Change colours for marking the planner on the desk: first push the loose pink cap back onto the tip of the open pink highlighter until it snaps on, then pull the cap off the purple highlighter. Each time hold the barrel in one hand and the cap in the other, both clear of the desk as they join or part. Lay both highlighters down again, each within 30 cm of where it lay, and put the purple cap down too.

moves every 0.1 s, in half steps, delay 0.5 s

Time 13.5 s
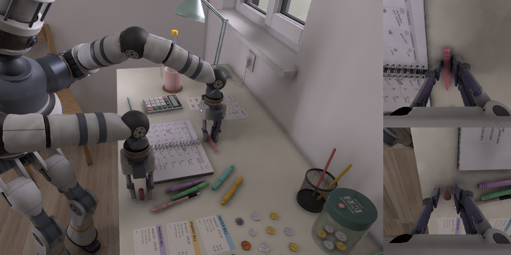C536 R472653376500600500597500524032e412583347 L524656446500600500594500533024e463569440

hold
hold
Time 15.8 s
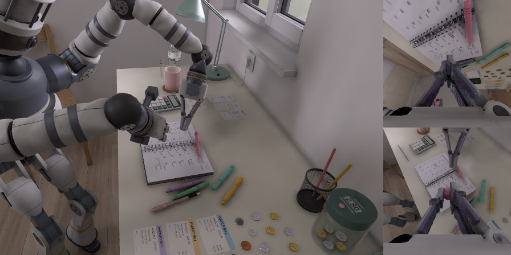C536 R484613393520571568595501470012e408584340 L500631428479584450597509476000e455548462

L540524534573474484500
L538522532571474484500
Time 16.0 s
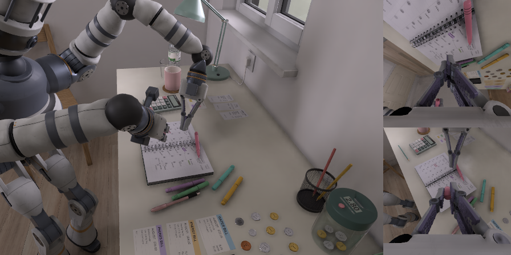C536 R484613393520571568595502470012e408584340 L500632428479584450597510476000e454548460

L530516524555480485500e487552411
L521512517537486488500
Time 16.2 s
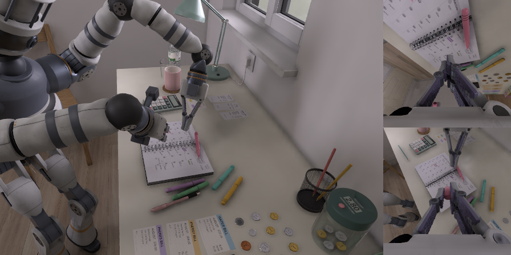C536 R484613393520571568595502470012e408584340 L502632429482589458597511480000e453548457

L511506509522492493500
L504502504
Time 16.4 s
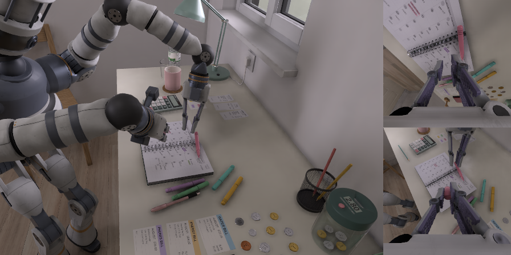C536 R484613393520571568595502470012e408584340 L505635432487597477599511491026e452550447

hold
hold
